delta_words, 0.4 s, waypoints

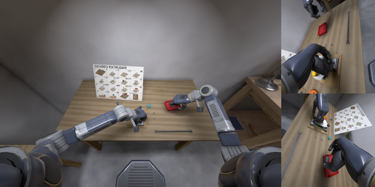R 250 607 370, 0 100 0, -94 0 34, 11, tips 18 28 106, 17 66 107, 6 43 74, -10 40 66, -22 39 59. L -1 662 298, -1 100 0, -82 -1 -57, 31, tips 14 -24 124, 24 -70 125, 6 -70 125, -10 -41 65, -22 -39 59. Base. Head 0 50. Camera 733, 0 77 64, 100 0 0

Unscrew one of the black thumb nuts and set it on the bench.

R right 0 close 1t500500500i500500500m500500500r500500500l500500500 L up 1 away 2 cw 40 open 1t500500500i500500500m500500500r500501501l500500500 B500500500
